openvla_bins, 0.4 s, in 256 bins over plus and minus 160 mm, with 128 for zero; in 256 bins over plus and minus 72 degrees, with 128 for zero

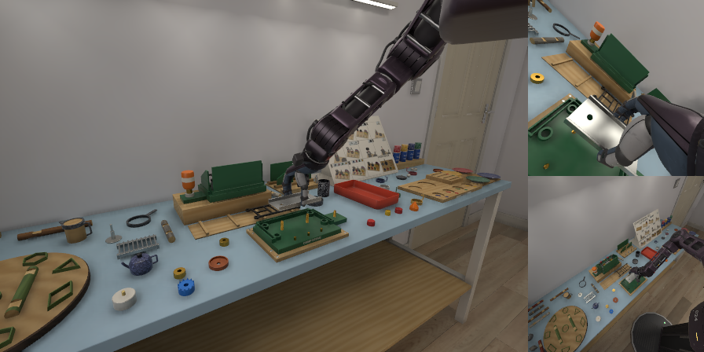R 84 57 671, 1 96 30, -49 -25 84, 51, tips 13 8 105, 20 72 105, 5 72 105, -9 35 47, -18 35 43. Base. Camera 355, -1 -96 -29

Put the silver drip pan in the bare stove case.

129 141 132 128 128 128 114 128 128 128 128 128 128 128 128 128 128 128 128 128 128 128 128 128 128
